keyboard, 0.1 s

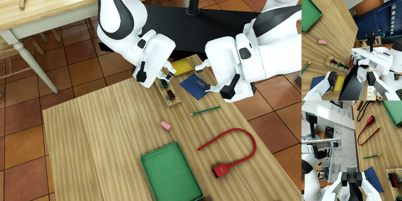R 34 545 429, 80 32 -51, -44 89 -13, 16. L 133 494 369, -87 48 7, -43 -82 37, 58. Camera 737, -5 86 52, 100 6 0

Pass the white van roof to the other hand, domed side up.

R> d1 f4 w2 i1 q2 j7 x4 L> d8 k2 l3 z22
